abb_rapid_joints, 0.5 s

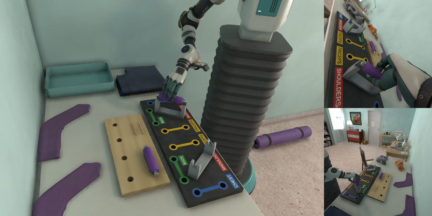R joints -46 27 122 -34 -34 53, 273 -352 118, 28 -25 -93, 94 -10 31, 27, tips 15 26 124, 21 68 126, 4 68 125, -12 65 122, -28 64 109. Torso joints 451. Base. Camera 1179 -298 706, -81 -9 -59, -16 99 7
MoveAbsJ [-45.6,26.9,121.6,-34.3,-34.2,53.2], vmax, fine, tool0;
g_MoveTo 26.6;
Set_thumb [15.1,26.0,123.9];
Set_index [21.4,67.6,125.5];
Set_middle [4.5,67.6,124.7];
Set_ring [-12.3,64.7,121.8];
Set_little [-27.6,64.2,109.0];
Set_torso [451.5];
Set_base [0.0,0.0,0.0];

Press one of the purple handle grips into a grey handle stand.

MoveAbsJ [-44.4,24.9,118.0,-35.8,-31.0,53.3], vmax, fine, tool0;
g_MoveTo 11.9;
Set_thumb [14.7,42.3,119.1];
Set_index [21.0,57.8,123.1];
Set_middle [4.7,63.6,123.1];
Set_ring [-12.1,62.4,121.2];
Set_little [-27.6,64.6,109.0];
